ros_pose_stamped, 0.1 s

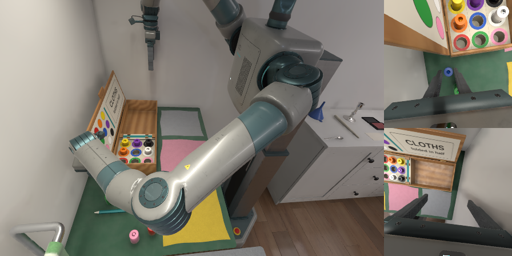R 471 -375 1128, 0 0 -100, 0 -100 0, 128. L 646 157 848, 0 -21 -98, -100 0 0, 37. Camera 429 639 1546, -17 -74 -65, -98 13 12
right_pose: {position: {x: 0.4708, y: -0.3746, z: 1.1275}, orientation: {x: 1.000, y: 0.000, z: -0.001, w: 0.001}}
right_gripper: {position: 0.1280}
left_pose: {position: {x: 0.6464, y: 0.1566, z: 0.8476}, orientation: {x: 0.702, y: -0.705, z: 0.075, w: 0.074}}
left_gripper: {position: 0.0370}

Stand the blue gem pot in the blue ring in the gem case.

right_pose: {position: {x: 0.4709, y: -0.3746, z: 1.1275}, orientation: {x: 1.000, y: 0.000, z: -0.001, w: 0.000}}
left_pose: {position: {x: 0.6472, y: 0.1560, z: 0.8482}, orientation: {x: 0.702, y: -0.704, z: 0.076, w: 0.074}}
